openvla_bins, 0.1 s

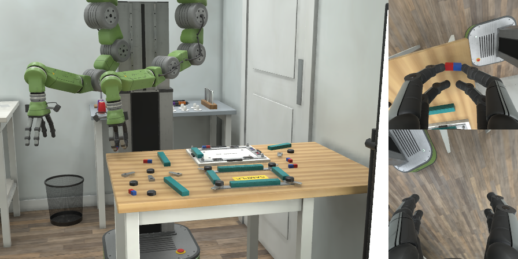R -604 34 1968, 1 98 21, -16 21 -96, 126, tips 18 -74 147, 18 74 147, -18 74 147, -18 -74 147. L -293 65 1988, 12 97 20, 6 -21 98, 28, tips 19 22 146, 18 -22 146, -18 -13 144, -18 13 144. Base. Camera 509, 0 -98 -20

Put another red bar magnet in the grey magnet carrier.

128 128 128 128 128 128 255 128 128 128 128 128 128 128 128 128 128 128 128 145 122 127 128 140 131 26 128 128 128 128 128 128 128 128 128 128 128 128 128 128 128
